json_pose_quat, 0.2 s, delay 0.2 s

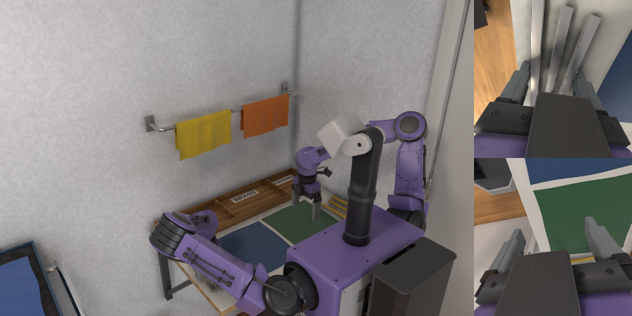R 420 -190 162, 0 0 -100, 100 0 0, 94. L 500 188 15, 0 0 -100, -8 -100 0, 66. Base. Camera -457 699 1001, 74 -50 -45, -57 -82 -3
{"right": {"position": [0.420, -0.190, 0.162], "rotation": [0.001, 0.708, 0.706, -0.001], "gripper": 0.094}, "left": {"position": [0.500, 0.188, 0.015], "rotation": [0.001, 0.999, -0.040, 0.000], "gripper": 0.066}, "base": [0.000, 0.000, 0.000]}

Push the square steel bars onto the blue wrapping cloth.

{"left": {"position": [0.500, 0.188, 0.014], "gripper": 0.060}}
